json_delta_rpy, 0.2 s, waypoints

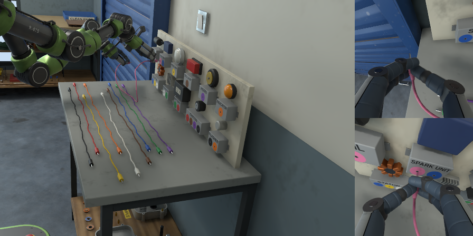R 711 336 178, 78 -3 -62, 20 -93 30, 0, tips 0 -4 142, 12 1 143, -12 12 147. L 633 511 113, 74 36 -57, 13 -91 -40, 0, tips 0 3 141, 12 -1 144, -12 -13 147. Base. Camera 229 -1190 580, 35 85 -39, 93 -34 9

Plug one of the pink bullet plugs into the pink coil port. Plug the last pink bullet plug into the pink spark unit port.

{"right": {"position": {"x": 5.9, "y": 0.6, "z": -0.7}, "rotation": {"roll": 0.0, "pitch": 0.4, "yaw": -0.1}, "thumb": {"thumb_x": 0.0, "thumb_y": 10.5, "thumb_z": -5.5}, "index": {"index_x": 0.0, "index_y": -5.2, "index_z": -2.9}, "middle": {"middle_x": 0.0, "middle_y": -17.7, "middle_z": -8.0}}, "left": {"position": {"x": 0.1, "y": -0.1, "z": 0.7}, "thumb": {"thumb_x": 0.0, "thumb_y": -10.0, "thumb_z": -5.0}, "index": {"index_x": 0.0, "index_y": 6.5, "index_z": -4.1}, "middle": {"middle_x": 0.0, "middle_y": 17.1, "middle_z": -7.1}}, "base": {"forward": -0.1, "left": -0.1, "turn_left": 0.0}}
